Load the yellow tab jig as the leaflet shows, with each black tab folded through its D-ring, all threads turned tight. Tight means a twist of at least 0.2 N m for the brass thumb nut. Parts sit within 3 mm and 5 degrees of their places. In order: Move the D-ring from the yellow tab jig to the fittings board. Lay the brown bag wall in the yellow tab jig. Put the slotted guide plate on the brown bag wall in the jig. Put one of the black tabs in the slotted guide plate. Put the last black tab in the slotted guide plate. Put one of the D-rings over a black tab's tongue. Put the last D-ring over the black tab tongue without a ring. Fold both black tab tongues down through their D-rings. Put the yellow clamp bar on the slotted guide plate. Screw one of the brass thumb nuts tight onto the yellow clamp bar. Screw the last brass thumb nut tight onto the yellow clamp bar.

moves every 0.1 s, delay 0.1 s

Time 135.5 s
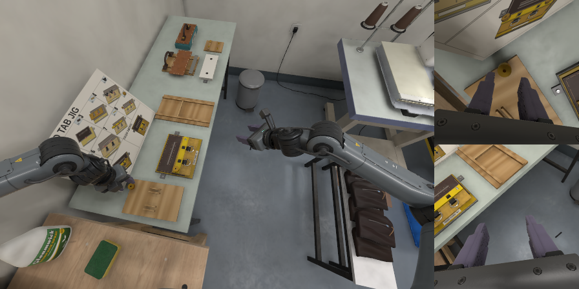C566 R524643327451571551572500569058e622593252 L406667280500600500579500561037e356566237

hold
L500500500
hold
hold
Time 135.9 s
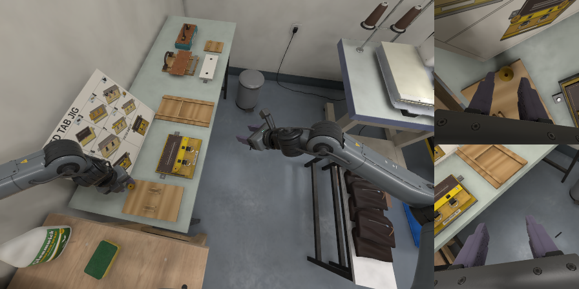C566 R524643328451571551572500569058e622593252 L406669280500600500576500565037e356567238

hold
L500509501
L500519501
L500520500
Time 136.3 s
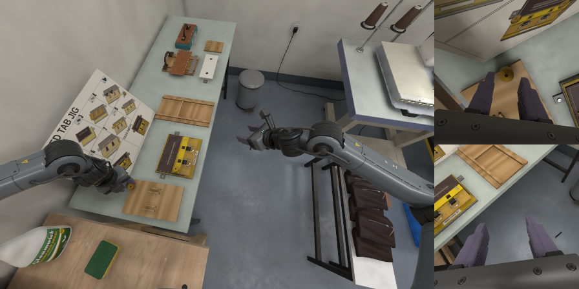C566 R524643327451571551572500569058e622593252 L406671280500600500576500565037e356568239

L500516500500500499500
L500510500
L500503499500500500500
hold
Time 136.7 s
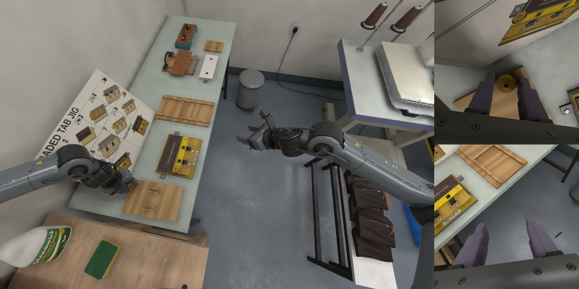C566 R524643327451571551572500569058e622593252 L406678280500600500576500565037e357570241

L500500500500500500463
hold
hold
hold
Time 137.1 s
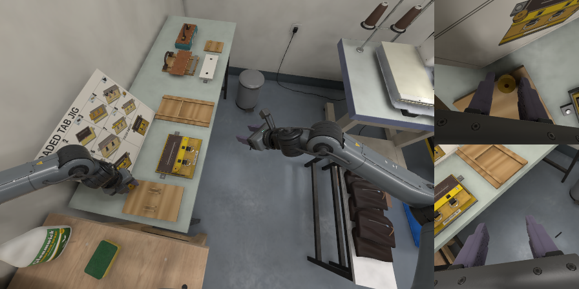C566 R524643327451571551572500569058e622593252 L406678280500600500576500565031e357570241

hold
hold
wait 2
L502486503500497500500
L506473507500492500500
